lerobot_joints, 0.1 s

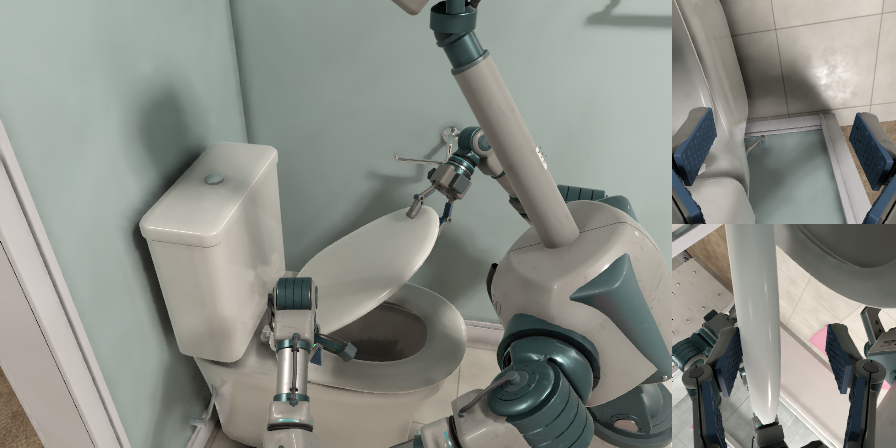R joints 30 47 35 133 104 -98 -91, 436 -301 690, 31 70 -64, -67 -32 -67, 63. L joints 85 26 -54 110 62 -115 67, 539 103 549, -1 0 -100, 0 100 0, 96. Torso joints 11. Base. Camera 161 719 1411, 36 -74 -57, -91 -42 -3
{"right_j1.pos": 30.3, "right_j2.pos": 46.8, "right_j3.pos": 35.1, "right_j4.pos": 133.0, "right_j5.pos": 103.7, "right_j6.pos": -97.6, "right_j7.pos": -91.1, "right_grip.pos": 66, "left_j1.pos": 85.3, "left_j2.pos": 26.2, "left_j3.pos": -53.5, "left_j4.pos": 110.3, "left_j5.pos": 61.9, "left_j6.pos": -115.2, "left_j7.pos": 66.8, "left_grip.pos": 100, "t1.pos": 11.0, "forward.pos": 0.0, "left.pos": 0.0, "turn_left.pos": 0.0}

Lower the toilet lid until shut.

{"right_j1.pos": 18.8, "right_j2.pos": 40.0, "right_j3.pos": 40.7, "right_j4.pos": 136.8, "right_j5.pos": 99.7, "right_j6.pos": -97.3, "right_j7.pos": -103.4, "right_grip.pos": 66, "left_j1.pos": 85.4, "left_j2.pos": 26.2, "left_j3.pos": -53.5, "left_j4.pos": 110.3, "left_j5.pos": 61.9, "left_j6.pos": -115.2, "left_j7.pos": 66.7, "left_grip.pos": 100, "t1.pos": 10.8, "forward.pos": 0.0, "left.pos": 0.0, "turn_left.pos": 0.0}
